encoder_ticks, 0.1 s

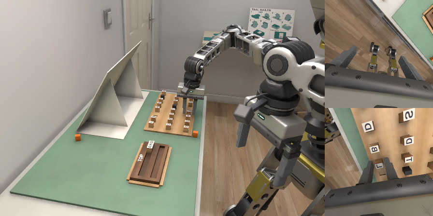R joints 69 98 -85 128 -98 76 -28, 280 -390 39, 0 0 -100, 87 -50 0, 29. L joints 109 40 -86 110 -70 100 -108, 381 135 237, 0 0 -100, 0 -100 0, 110. Torso joints 417. Base. Camera 703 431 570, -30 -82 -49, -95 32 3
2835,3157,1083,3507,935,2916,1728,29,3292,2504,1065,3302,1247,3181,824,110,417,0,0,2048

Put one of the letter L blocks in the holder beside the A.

2835,3158,1083,3508,935,2916,1728,0,3292,2504,1065,3302,1248,3181,824,110,417,0,0,2048
